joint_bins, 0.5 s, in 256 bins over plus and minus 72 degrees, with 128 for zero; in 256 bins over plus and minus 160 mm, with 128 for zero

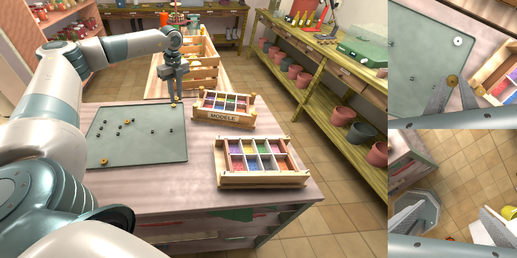R joints 101 73 -88 130 -80 97 -123, 432 -378 1031, 0 0 -100, 0 -100 0, 128. L joints 92 62 -91 87 -89 91 96, 623 489 966, 0 0 -100, 94 -33 0, 26. Torso joints 697. Base. Head 34 45. Camera 122 46 1425, 58 40 -71, 56 -83 0

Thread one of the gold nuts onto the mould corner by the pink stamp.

128 128 128 128 128 128 128 255 129 110 126 133 129 127 161 32 127 128 128 128 128 128
